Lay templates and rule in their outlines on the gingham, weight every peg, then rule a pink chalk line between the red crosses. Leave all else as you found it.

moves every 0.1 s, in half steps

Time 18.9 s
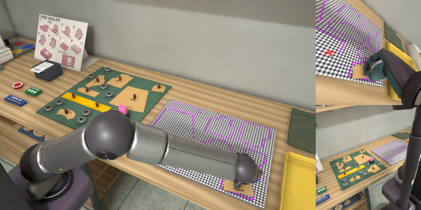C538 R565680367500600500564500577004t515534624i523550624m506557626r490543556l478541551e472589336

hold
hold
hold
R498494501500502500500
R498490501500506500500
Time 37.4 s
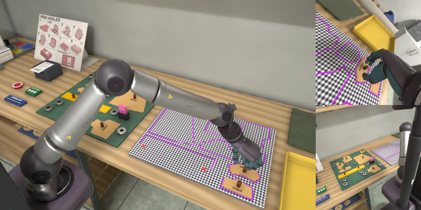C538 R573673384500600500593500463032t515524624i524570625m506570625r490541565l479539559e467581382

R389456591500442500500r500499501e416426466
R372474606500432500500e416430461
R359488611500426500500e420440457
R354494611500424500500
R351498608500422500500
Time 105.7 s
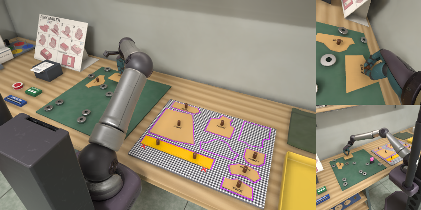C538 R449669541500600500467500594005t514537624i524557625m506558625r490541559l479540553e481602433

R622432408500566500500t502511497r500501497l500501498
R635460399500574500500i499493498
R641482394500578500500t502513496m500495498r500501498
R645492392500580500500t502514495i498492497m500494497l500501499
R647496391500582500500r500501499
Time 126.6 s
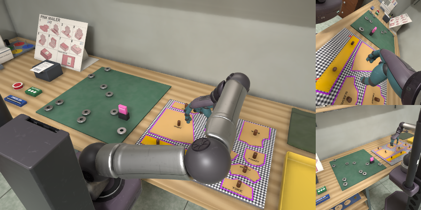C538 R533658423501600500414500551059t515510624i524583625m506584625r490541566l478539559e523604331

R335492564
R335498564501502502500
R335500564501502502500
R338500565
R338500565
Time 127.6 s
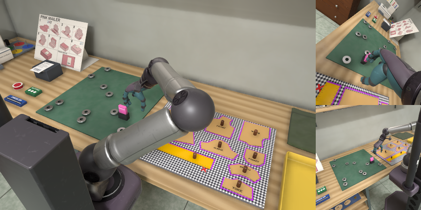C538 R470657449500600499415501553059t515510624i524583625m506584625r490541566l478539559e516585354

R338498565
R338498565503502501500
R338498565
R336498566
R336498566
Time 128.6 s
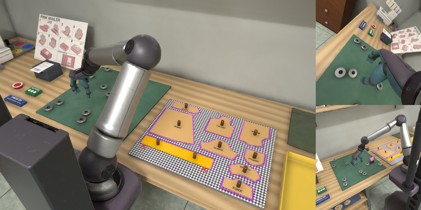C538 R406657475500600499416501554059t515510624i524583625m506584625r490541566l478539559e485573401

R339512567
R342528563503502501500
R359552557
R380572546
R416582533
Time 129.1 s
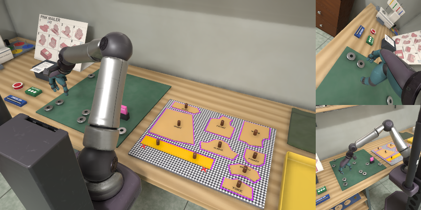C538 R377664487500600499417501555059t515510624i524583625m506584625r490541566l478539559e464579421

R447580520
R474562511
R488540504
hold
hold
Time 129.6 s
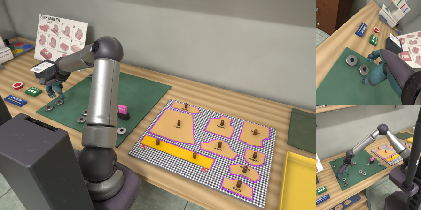C538 R370675490500600500417500555059t515510624i524583625m506584625r490541566l478539559e457585427

R502502499
hold
hold
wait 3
R503498496
R504498496
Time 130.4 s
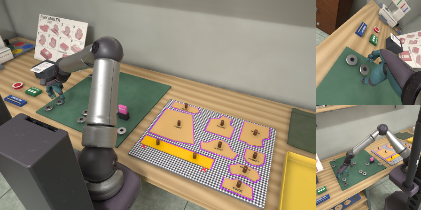C538 R371676490500600500417500555059t515510624i524583625m506584625r490541566l478539559e457585427

hold
hold
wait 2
R500500500
R501506502
R500516504
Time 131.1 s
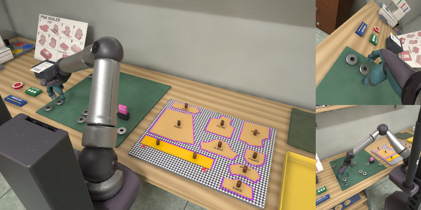C538 R371677490500600500417500555059t515510624i524583625m506584625r490541566l478539559e457585427

R501524506
R500528504
R499528503t500507500i500494500m500494500
R500522500t500513500i500488500m500488500
Rt500513500i500488500m500488500
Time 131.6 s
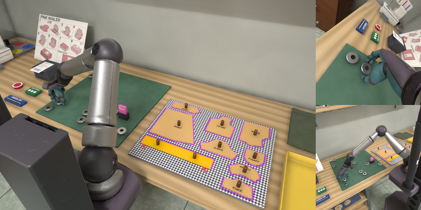C538 R371682491500600500417500555042t515518624i524575625m506576625r490541566l478539559e456588430

R501506497t500511500i500489500m500489500
Rt500501500i499499500m500500499
Rt501508498i499497499m500498498r500500498l500501498
Rt502517496i499494498m500495498r500500497l501500497
Rt502520495i499491498m500492498l501501497
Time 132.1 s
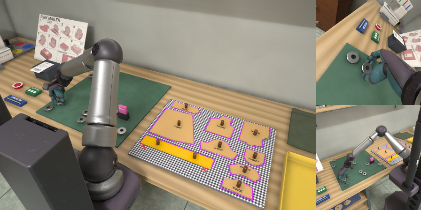C538 R371682491500600500417500555035t515523624i524572625m506572625r490541564l479539557e456588430

Rt501520495i499488498m500489498r500500497l501501497
R501498497r500500497
R501488497l500500498
R505474497r500500497l500500498
R521444494500506500500
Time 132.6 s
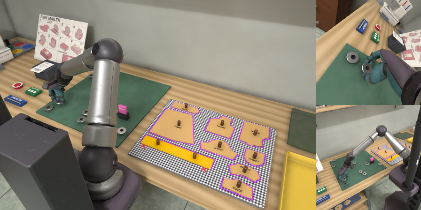C538 R371681491500600500417500555034t515522624i524571626m506571625r490540560l479540554e456588429

R545416487500510500500t502520495r500501497l500501498
R581396475500520500500
R615388465500528500500
R643400460500534500500r499501498l500501499
R658420455500538500500
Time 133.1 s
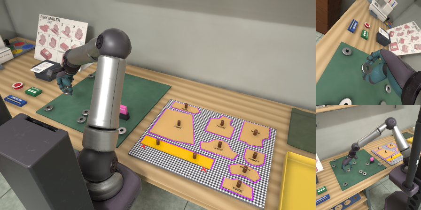C538 R390661486500600500427499568034t515522624i524571626m506571625r490542557l478541552e465574413

R668450452499540498500e555438368
R672474450497542499500
R672490450497542499500
R672496450500542500500
R672498450500540500500
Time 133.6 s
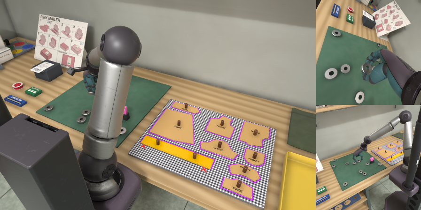C538 R420657478500600500446500584034t515522624i524571626m506571625r490542556l478542551e474563388

R674498449499540498500
R674498451499540498500
R674498449499542498500
R674500449499542498500
R672500450500542500500
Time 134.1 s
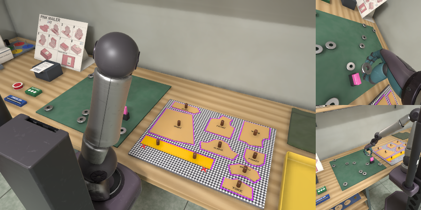C538 R457657468500600500474500597034t515522624i524571626m506571625r490542556l478542551e475560368

R673500452500542500500
R672498450500542500500
R674498449499542498500
R674498449499542498500
R672498450499542498500
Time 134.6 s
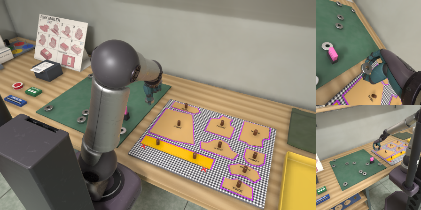C538 R491657459500600500503500600034t515522624i524571626m506571625r490542556l478542551e475560358

R672498450500542500500
R672498450500542500500
R673498452500542500500
R673498452499540498500e540516496
R672498450499540498500e546518497
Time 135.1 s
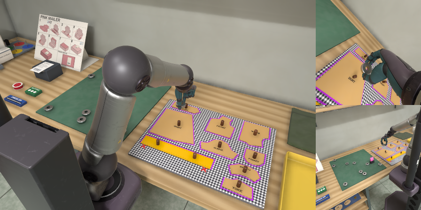C538 R525657449499600500530500595034t515522624i524571626m506571625r490542556l478542551e481562355

R672498450499542498500
R670498451499542498500
R670498451499542498500
R670498451499542498500
R670498451499542498500
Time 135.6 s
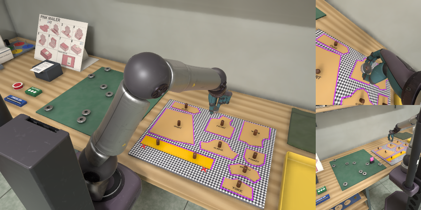C538 R559657440500600500556500583034t515522624i524571626m506571625r490542556l478542551e491566357

R670500451499540498500
R668502452499540498500
R665510454499540498500
R649528459501538497500
R628548465501532497500e572558527
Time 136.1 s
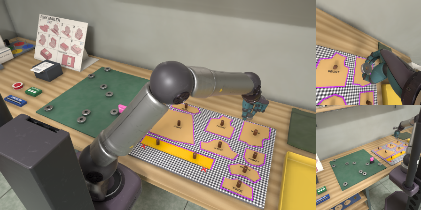C538 R592659431499600500576501565034t515522624i524571626m506571625r490542556l478542551e504574362

R590564475501522497500
R556568483499514498500
R527556491
R511538495
R501520497
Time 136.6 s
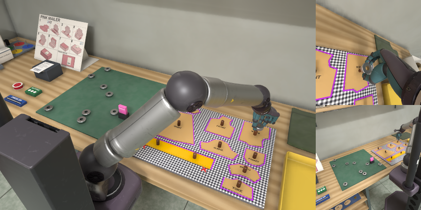C538 R602671428500600500581500559034t515522624i524571626m506571625r490542556l478542551e513582365

hold
hold
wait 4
R496496500
hold
hold
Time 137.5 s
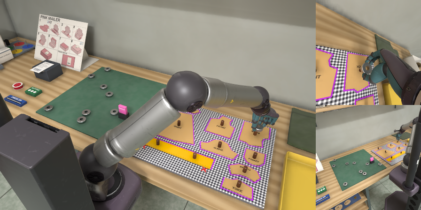C538 R601671428500600499581500559034t515522624i524571626m506571625r490542556l478542551e514583365

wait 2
R496498500
R494502501
R494506501
R496508500
R497510499t503520495i498489497m499490496r500501499
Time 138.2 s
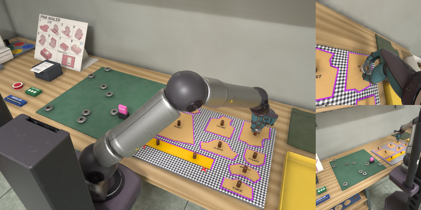C538 R601673428500600499581500558034t515522624i524571626m506571625r490542556l478542551e514583366

R497512499
R497514499
R497514499
R497514499
R497512499
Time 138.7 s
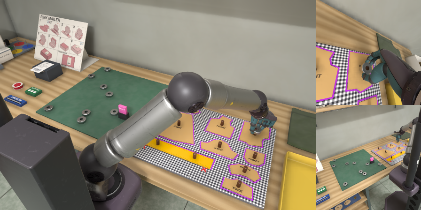C538 R601676428500600499581500559034t516522624i524571625m505571625r490543556l478542551e515584366

R498512501
R498512501
R497512499
R497512499t500521495m501491498
R497512499
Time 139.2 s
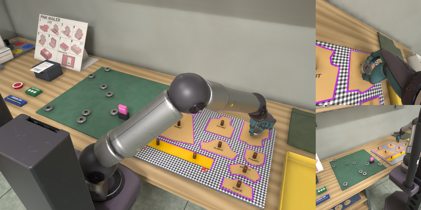C538 R601679428500600499581500559034t516522624i524571625m506571625r490543556l478542551e516585366

R497514499
hold
R499506498
hold
hold
R497502499t501516496i499492498m499493497
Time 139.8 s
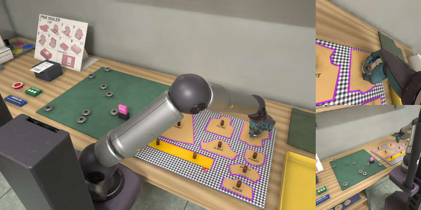C538 R601681429500600500581500559034t515522624i524571625m506571625r490543556l478542551e516585367

Rt500505499i500497499m500498499
R497500499t500499500i500501500m500501500
R497494499t500497500i500503500m501503500
R492474502t500495500i500505500m500505500
R483452506t500488500i500513500m500513500r500498504l501498502
R457430517502502499500t500490500i500510500m500510500r500499504l500499503
R428424531t500494500r500498507l501498506
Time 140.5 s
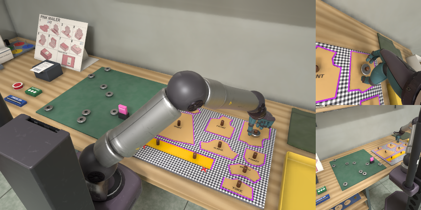C538 R599675429500600500581500558057t515511624i524583625m506583625r490541559l478540553e513582367

R394438546500504500500m500501500
R368460559r500500504l500500503
R351480568500504500500r500500502l500500502
R344490569500504500500r500500502l500500502
R341494571501506502500
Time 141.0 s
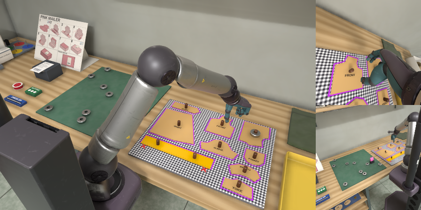C538 R574667441501600500583500556059t515510624i524584625m507584625r490541565l478539558e495569375

R341496571501506502500r500500501e396460552
R339498571r500500501e398468546
R339498571500504500500e400474541
R339498571500506500500
R339498571
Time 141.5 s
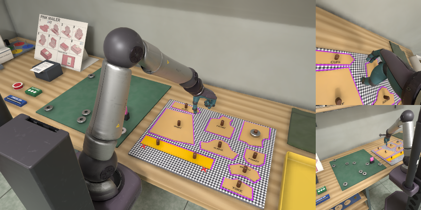C538 R543667455500600500585500553059t515510624i524584625m507584625r490540566l478539559e474562385

R342498572501506502500
R342498572
R342498572500506500500
R339498571
R339498571500506500500
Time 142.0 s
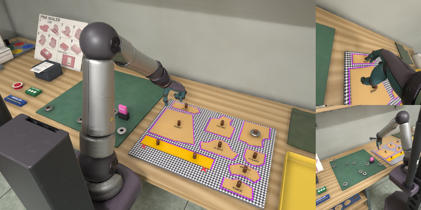C538 R512667470500600500586500550059t515510624i524584625m507584625r490540566l478539559e460561390

R340498573e463508529
R341498571501504502500
R342498572501504502500
R341498571500506500500
R341498571
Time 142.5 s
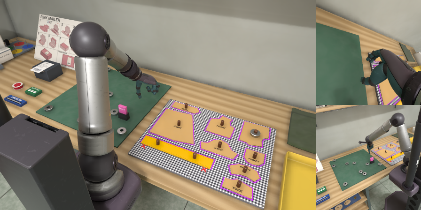C538 R481667485500600500588500547059t515510624i524584625m506584625r490540566l478539559e452563397

R341498571500504500500
R341498571501504502500
R343498570501506502500
R346500568
R360508561500504500500
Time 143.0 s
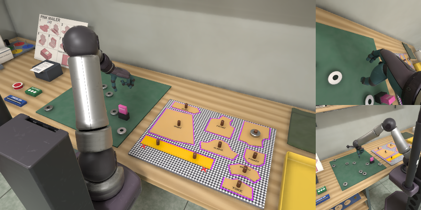C538 R449667500500600500590500544059t515510624i524584625m507584625r490540566l478539559e442571409

R382518550
R415534536e463546552
R448544521501502502500
R474540511
R490530503
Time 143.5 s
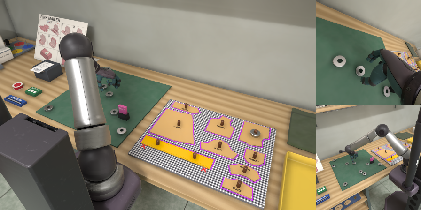C538 R433673507500600500590500543059t515510624i524584625m507584625r490540566l478539559e435579419

hold
hold
R501502497
hold
hold
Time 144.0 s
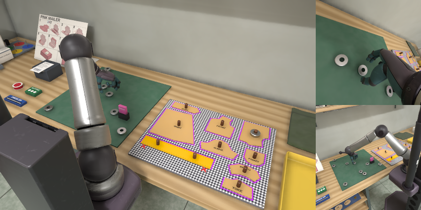C538 R432675507500600500590500543059t515510624i524584625m506584625r490540566l478539559e434580420

hold
hold
hold
R503498496
R504498496
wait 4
R499500498
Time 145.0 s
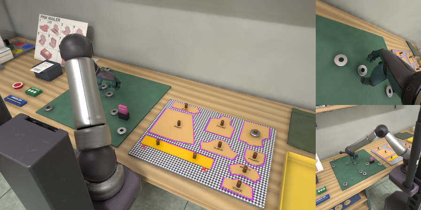C538 R433675507500600500590500543059t515510624i524584625m506584625r490540566l478539559e435579420

R499506498
R497516499
R497526499
R497532499
R499534498t500506500i500494500m500494500
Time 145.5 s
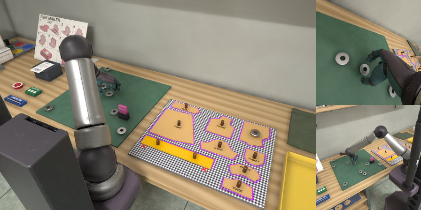C538 R432679507500600500590500543059t515510624i524584625m506584625r490540566l478539559e434581421

R499526498t500512500i500488500m500488500
Rt500512500i500488500m500488500
R501506497t500511500i500489500m500488500
Rt500501500i500495500m500495500
Rt500501500i499499500m500499500
Rt501511498i499496499m500496498r500500498l501500499
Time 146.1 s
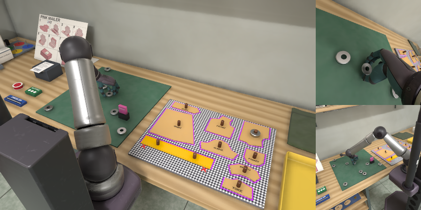C538 R432682508500600500590500543037t515519625i524571626m507571626r490540566l478539559e433582422

Rt502520495i499493498m499493497r500500497l501500497
Rt502522495i499491498m499491497
R501498497t502522495i499489498m499489497r500500497
R501490497t501521495r500500497l500500498
R504476496l500500498
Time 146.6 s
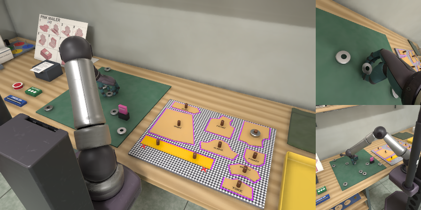C538 R432682507500600500590500543033t515522624i524570626m506571625r490540561l479540555e433582422

R516450487500502500500r500500497l500501498
R536424473500506500500
R566418454500510500500i498489497r500501497l500501498
R596426432500514500500
R619450416500518500500
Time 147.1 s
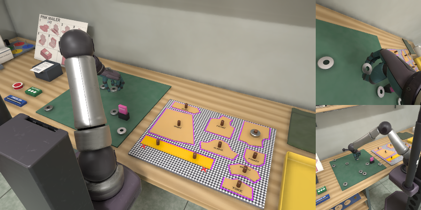C538 R443669500500600500593500538033t515522624i524570625m505570625r490541558l478541553e438574414

R634470406500520500500r500501498l500501498
R641486401500520500500
R643494397500522500500e546460435
R643496397499522498500r499502499e545466437
R643498397499522498500
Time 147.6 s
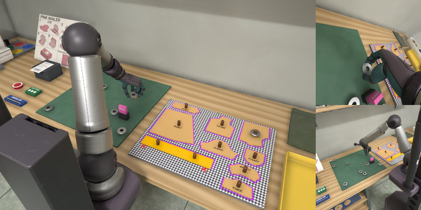C538 R470667481500600500597500524033t515522624i524570625m505570625r490543556l478542551e447565400

R643498397499522498500
R643498397500522500500
R643498397500522500500
R643498397500522500500
R643498397500522500500
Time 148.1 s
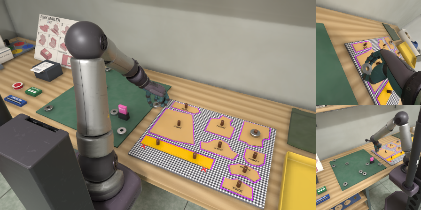C538 R499667461500600500600500509033t515522624i524570625m505570625r490543556l478542551e453560390

R643498397500522500500
R643498397500522500500
R643496397499520498500t500521494m501489496
R643496397499520498500
R643496397499522498500
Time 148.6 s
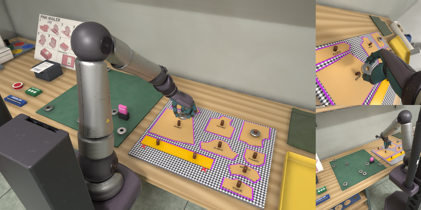C538 R527667442500600500600500495033t513521624i524569625m507570625r490543556l478542551e458559385

R643498397500522500500
R643498397500522500500
R645498396501522497500
R643498397501522497500
R643498397501522497500t503522495
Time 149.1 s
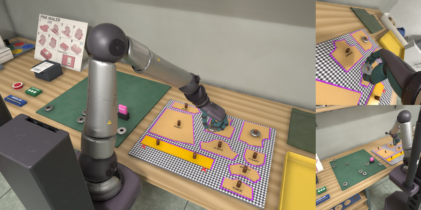C538 R555667422500600500598500480033t513521624i524569625m507570625r490543556l478542551e466561388

R643498397500522500500
R643498397500522500500
R640498399499520498500e589530500
R624500409499518498500
R605504423499516498500
